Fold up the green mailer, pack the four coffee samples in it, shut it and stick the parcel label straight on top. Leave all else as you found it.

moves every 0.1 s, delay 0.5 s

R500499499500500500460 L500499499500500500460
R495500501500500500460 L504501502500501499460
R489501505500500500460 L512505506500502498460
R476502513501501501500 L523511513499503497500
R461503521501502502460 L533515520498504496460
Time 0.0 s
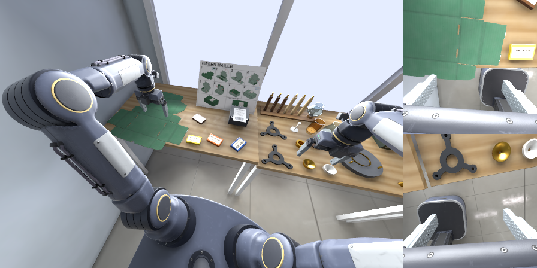C552 R612620313500600500594500467110e589536242 L444615375500600500594500467110e435538299

R450504527501502502460 L538517523498505495460
R443505532501502503460 L540518523498505494460
R442504532501503503460 L532515518499504495460
R441504532501503503463 L523510513499503497463
R440504531502502503500 L513504507500502498500
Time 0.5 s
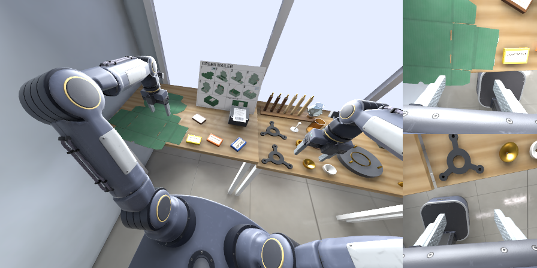C552 R605620317499600501594501466073e589536244 L450619379503600499593497464073e436539303

R439505532502502503500 L506501502500501499500
R440505532502503503500
R442505532
R444504531501502503500
R451504527501502503500
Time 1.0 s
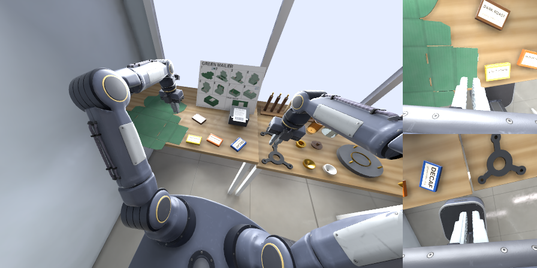C552 R575623334495600502592506462001e587538257 L467626389511599494590488458001e441546318

R464503519502502502500
R478501511
R489499505
R497500501
hold
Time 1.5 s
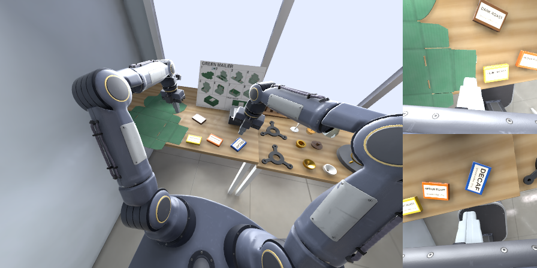C552 R544626352490599504590510458000e578543277 L468627389511599495589488457000e442547319

hold
hold
hold
hold
R501498498 L500498498
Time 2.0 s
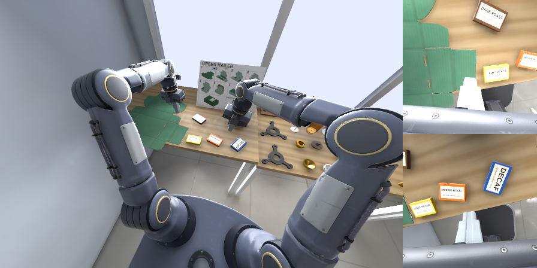C552 R535627356490599505590512457000e572546284 L468627389511599495589488457000e442547319

hold
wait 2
B500501500
R501499499 B501506501
B503516503
L499500499 B505529505
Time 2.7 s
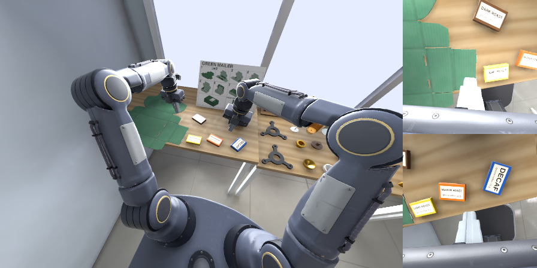C552 R536626356489599506590512457000e572546284 L468626389511599495589488457000e442547319

B506540506
B508549507
B509555509
B510560510
B510564510
B511568511
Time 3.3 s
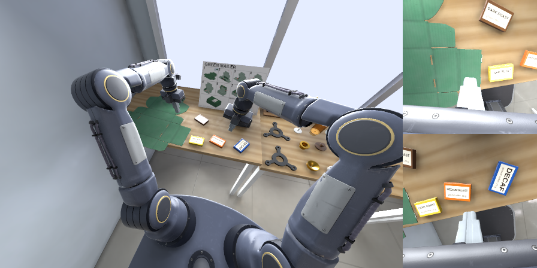C552 R535626356489599506590512457000e571546284 L468626389511599495590488457000e441547319

B511567511
B510564510
B509560509
B508554509
B508546508
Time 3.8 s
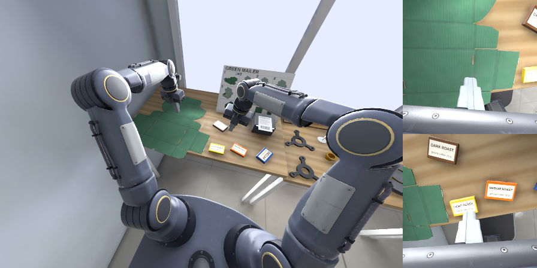C552 R536626356489599506590512457000e572546284 L468626389511599495590488457000e441547319

B506535506
B505526504
B502514502
hold
hold
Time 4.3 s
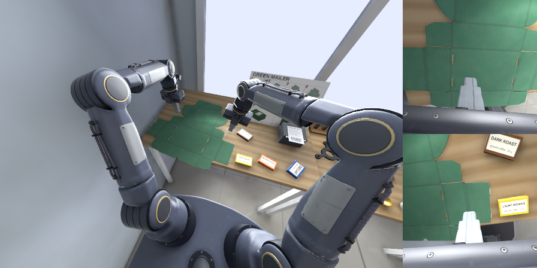C552 R536626356489599506590512457000e570546285 L468626389511599495589488457000e439547320

hold
hold
hold
hold
hold
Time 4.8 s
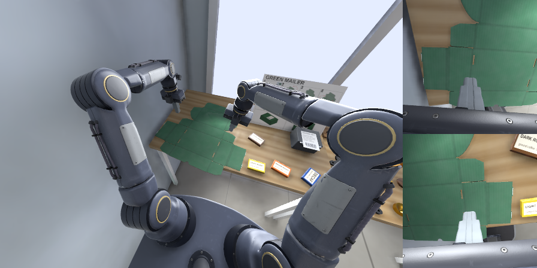C552 R536626356490599505590512457000e573545283 L469626388511599494589487457000e443546318

R500512499 L500511499
R499526499 L499525499
R498540500 L498540500
R498549500 L498549500
R498555500 L498555500
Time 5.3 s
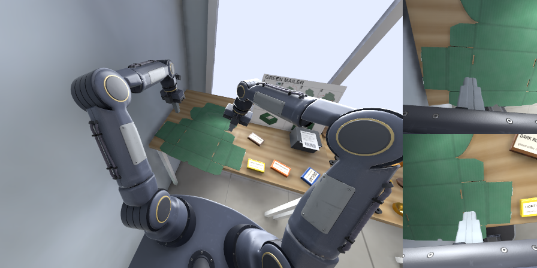C552 R536626356489599505590512457000e572546284 L468626389511599495589488457000e442547319

R499554500 L499553499
R499544499 L499544499
R500533499 L500533499
R500523499 L500523499
R501515499 L500514499
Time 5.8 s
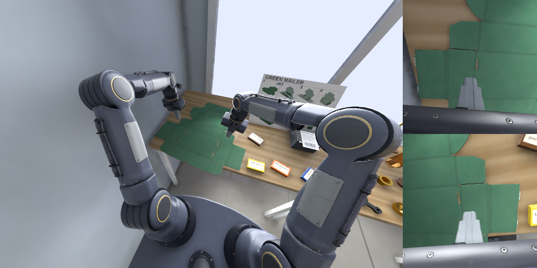C552 R535642357489599505590512457000e571550289 L467642389511599494589488457000e442551323

R501507499 L500506499
hold
R502504501499499500500 L501503500500499500500
R504503504 L502503500500498500500
R508503509500497500500 L504503502500497500500
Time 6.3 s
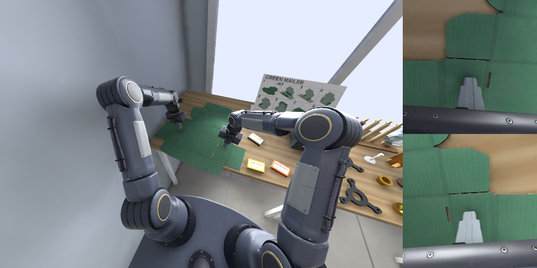C552 R534664357489599505590512457000e569558298 L467664389511599494589487457000e442559332

R510504513501496500500 L505503503500496500500
R512504515500496500500 L507503504500496500500
R512504516500496500500 L507503504500496500500
R512504515501496500500 L507503504500496500500
R510504513501496500500 L506503503500496499500
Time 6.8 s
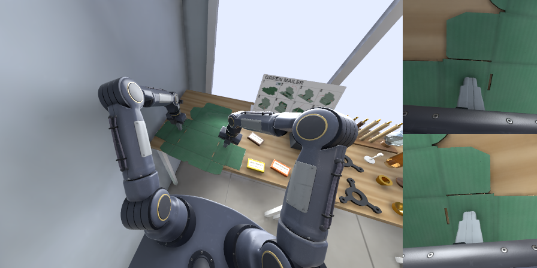C552 R535665358489599505590512458000e570559300 L467665390511599495590488458000e443559333

R508504510 L505503502500497499500
R506504507501498499500 L504503501
hold
R503502501 L503502499
R502494501500500500500 L502494499
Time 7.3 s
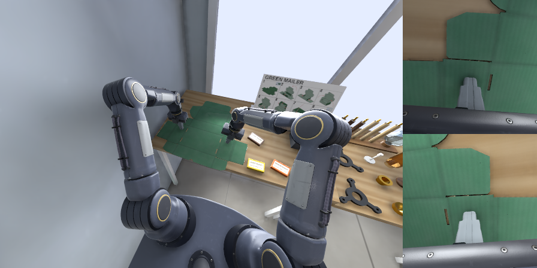C552 R539665365488599504593513465000e573564303 L469665392511599496593489465000e445560334

R504485502 L501484502
R514480508500497498500 L496480514501503502500
R526483515499494495500 L491483527502506505500
R534492521498493493500 L488492536503507506500
R534497522499492493500 L487497538503507506500
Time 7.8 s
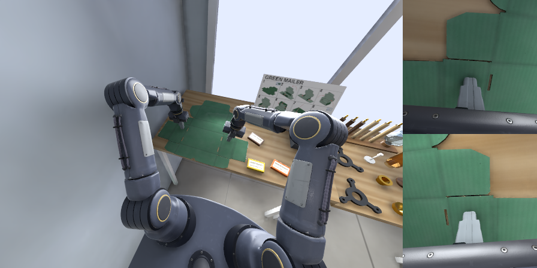C552 R541665368488599504594512468000e573565304 L470665393511599496594488468000e446560334

R528499518499494495500 L489498531502506505500
R520499512499496496500 L493498521502505504500
R511499505 L497498510
L499499502
hold
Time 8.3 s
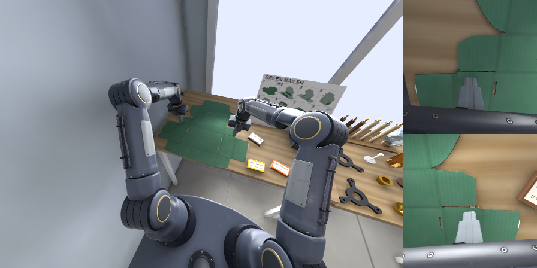C552 R549658373493600502596508473000e574567304 L468658401507600497592493462000e448563336

hold
hold
hold
hold
R499500499
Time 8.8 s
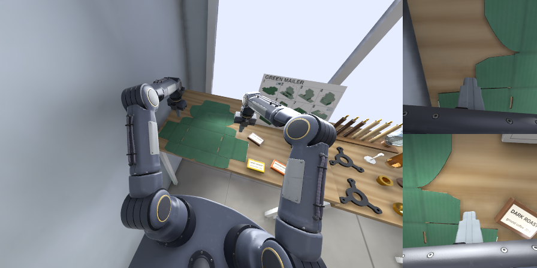C552 R560658380500600500598500481000e574572307 L463658413500600500589500454000e450569341

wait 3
R500508498 L500508499
R499517496e504509504 L499517499500501500500
R499518496 L499518499
R499512498 L500512499
R500509499 L500509499
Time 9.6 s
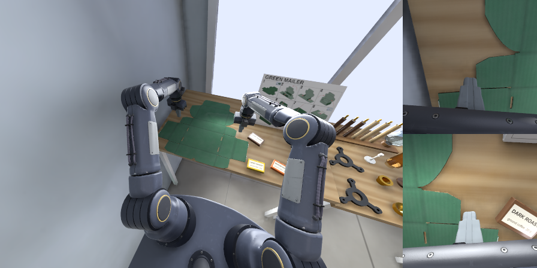C552 R559658380500600500598500481000e573572307 L463658413500600500589500455000e450569341

R500507499 L500507499
R500504498 L500504499
R500504498500501500500
hold
hold
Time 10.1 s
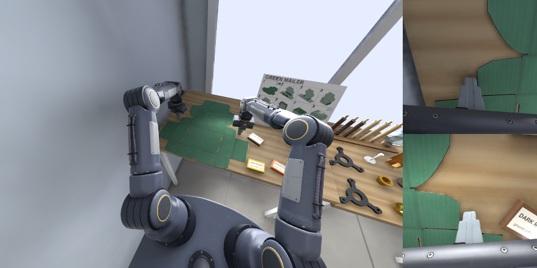C552 R559664379500600500598500481000e574574308 L463664413500600500589500454000e450572342

R496503500 L505502497
R492502501 L508501496
R491500501 L509501496
R494497500502500500500
R495493500508500499500
